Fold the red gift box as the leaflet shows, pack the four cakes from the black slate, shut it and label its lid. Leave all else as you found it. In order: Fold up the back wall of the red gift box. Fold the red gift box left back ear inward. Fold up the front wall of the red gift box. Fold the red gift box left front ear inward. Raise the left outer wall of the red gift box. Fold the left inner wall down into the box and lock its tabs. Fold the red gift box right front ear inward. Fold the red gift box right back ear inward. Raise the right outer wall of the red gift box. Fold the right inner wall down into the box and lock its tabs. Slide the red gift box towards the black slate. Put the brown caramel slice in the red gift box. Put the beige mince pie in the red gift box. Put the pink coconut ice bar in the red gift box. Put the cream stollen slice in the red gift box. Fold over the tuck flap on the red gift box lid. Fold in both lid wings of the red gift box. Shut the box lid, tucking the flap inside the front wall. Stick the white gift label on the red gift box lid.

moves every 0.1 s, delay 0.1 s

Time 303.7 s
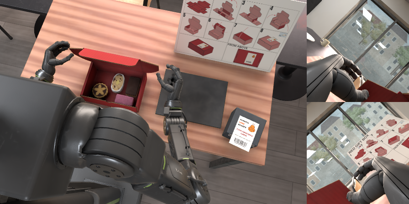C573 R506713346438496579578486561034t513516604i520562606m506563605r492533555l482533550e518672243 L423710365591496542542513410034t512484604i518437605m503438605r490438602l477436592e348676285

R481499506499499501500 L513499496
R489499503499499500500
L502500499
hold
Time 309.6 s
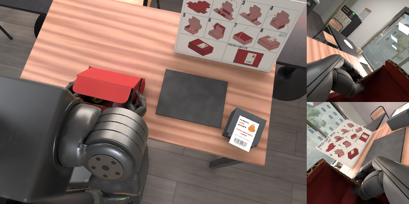C573 R481725326481515597597519515001t512533603i519545606m505548606r492536547l482535543e482672224 L431721337559502581581493441000t511468603i517456605m504454606r490455603l477452592e374677258

hold
hold
L503501501
hold
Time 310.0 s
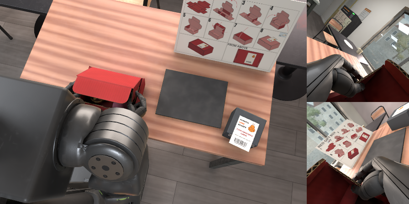C573 R481725326481515597597519515001t512532603i519545606m505548606r492536547l482535543e482672224 L431721337559503581581493442001t511468604i517456605m502454605r490455603l477453592e374677258

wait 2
R498502501499504501500e495501502 L501501500t504489497i500507498m502508496r501506497
R499501500500511501500e490503506 L499501500499501499500t501497499i500502499m500502499r500501499
R500501499500516500500e487505509 L498501500t500501500i500499500m500499500r500499500l500499500
R501500498500517500500e488505511 L496500500500500499500t500501500i499498500m499498500r500499500l500498500
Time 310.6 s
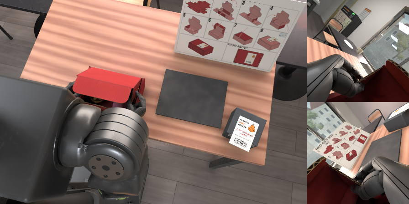C573 R482725326491515598598519506000t512532603i518543605m504546605r492536547l482535543e479673225 L431721337559503581581493442002t512469604i517455606m502454605r490454603l477452592e374677258

R501500498500513500500e494505509 L495500496t500502500i500498500m500497500r500498500l500497500
R501500499500508500500 L494500491t500502500i500497500m500497500r500498500l500497500
Rt505516494i499492496m500487492 L492500482t500507500i500491500m500492500r500492500l500493500
L489500476t501513500i500486500m500488500r500488499l500491500
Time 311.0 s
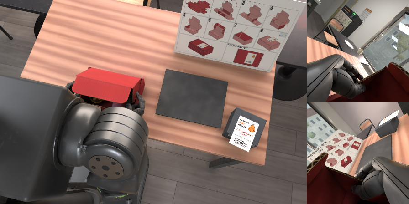C573 R483724326503515599598519494000t512532603i518542605m504544605r492536547l482535543e477674228 L429721334559503581581492442009t511472604i517451606m502449605r490451603l477448592e372676256

L477499476t501517501i500482500m501485500r500484499l500485500
L465497481t501519501i500481500m501484500r500482499l498481500
Rt504517493i499494497 L455492490500503500500t500520500i501482500m501482500r500481500l500483500
L453486499500508500500i501486500m500486500r500485500l501488499
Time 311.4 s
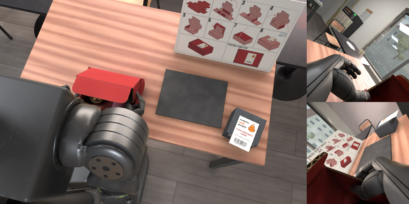C573 R483724326503515599598519494000t512531604i519541604m504544605r492536547l482535543e477674228 L419720327559503580580492441050t512493605i517429606m503430606r490430602l476428592e363672252

L467475509500519501500t500507499
L486465518500530502500l501496498
L505459526501538504500l500497499
L517457531503543506500
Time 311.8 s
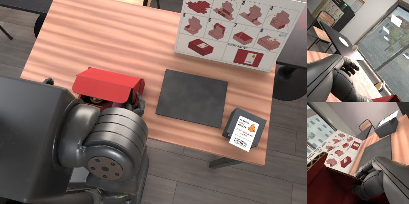C573 R482724326503515599598519494000t512532603i519542604m504544605r492536547l482535543e477674228 L412710331579505561561494421065t512500604i518421606m503422606r490421602l477423591e342665257

L525460535507544509500
L530464536510543513500
L534470537515540518500
L538475536518536523500
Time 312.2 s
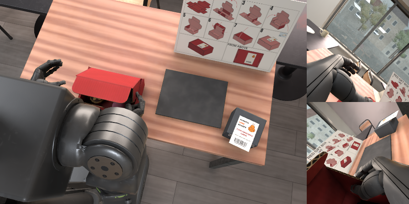C573 R482724326503515599598519494000t512532603i519542604m504544605r492536547l482535543e477674228 L422698341598512517516507402066t512500604i518421606m503422606r490421602l477420590e328661279

L540481531521529528500
L542485524523522533500
L541489513524515536500
L539491503522509540500e561542457
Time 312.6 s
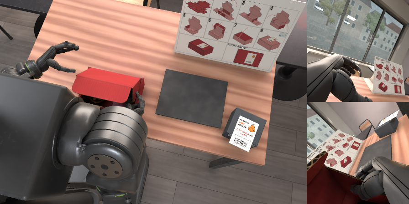C573 R482724326503515599598519494000t512532603i519541604m504544605r492536547l482535543e477674227 L435694349590544496481530407066t512500604i518421606m503422606r490421602l477420590e332666289

L533494493520503542500e577541442
Ri499495498m500487492 L528495486516496544500e586532438
L523496478512492545500e585521443
L520494472509489546500e576511457
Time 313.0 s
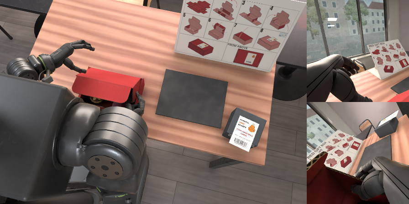C573 R482725326503515599598519494000t513532603i520542604m505544605r492536547l482535543e477674228 L445693345559580508463536414066t512500604i518421606m503422606r490421602l477420590e358678270

L517492467506486546500e565505471
L514492465505485543500e557501480
L509500470503487532500e539498484
L505510478502492520500e521497487
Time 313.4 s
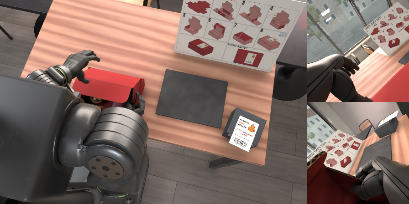C573 R483725326503515599598519494000t513532603i520542604m505544605r492536547l482535543e477674228 L448692334514597519463523410066t512500604i518421606m503422606r490421602l477420590e377678261

L502513487
hold
hold
hold
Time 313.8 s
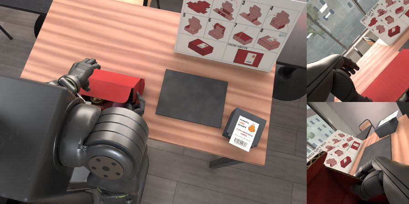C573 R483725326503515599598519494000t513532603i520542604m505544605r492536547l482535543e477674228 L449695331505598520464521409066t512500604i518421606m503422606r490421602l477420590e379678258

hold
hold
hold
Rt503517494m499487491 L500500501
L500500502
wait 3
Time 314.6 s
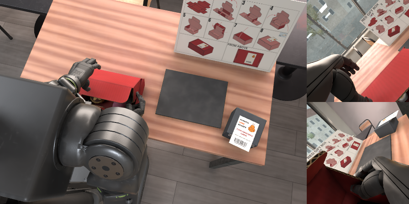C573 R483725326503515599598519494000t513532604i520542605m506544604r492536547l482535543e477674228 L449696331505598520464521409066t512500604i518421606m503422606r490421602l477420590e379678259

L501507499497499501500
L501514499495499501500
L501519499492499502500
L501520501490499502500
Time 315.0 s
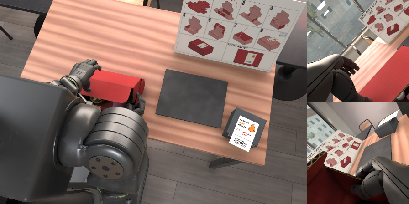C573 R483725326503515599598519494000t513532604i520542605m506544604r492536547l482535543e477674228 L449699331504599516464516408066t512500604i518421606m503422606r490421602l477420590e380678259

L501521503489500502500
L501521505489500502500e505506516
L501521506489500503500t501500501e504507520
L501519507489500503500t502500501e502508524
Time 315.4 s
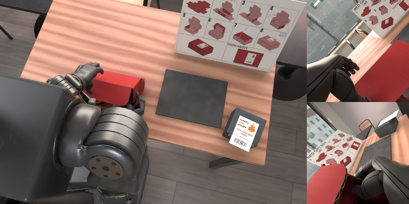C573 R483725326503515599598519494000t512532604i520542605m506544604r492536547l482535543e477674228 L449706332501600503464503407067t512501604i518421606m503422606r490421602l477420590e382680263

L501514506492500502500e501505519
hold
Lt501498501
Rt504517493i498495498m498486491
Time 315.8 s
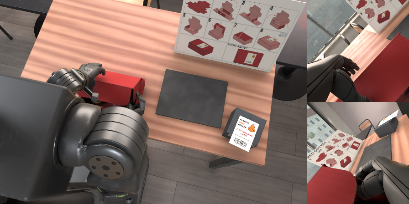C573 R483725326503515599598519494000t512532604i520542605m506544604r492536547l482535543e477674228 L449709333499600496464496407068t512502605i518421606m503422606r490421602l477420590e383681268

Lt501496500
hold
L499502500503500499500t500502500i500504500m501505500r500505500l500505502
L499504499507500498500i500509500m501511500r500511500l500510502
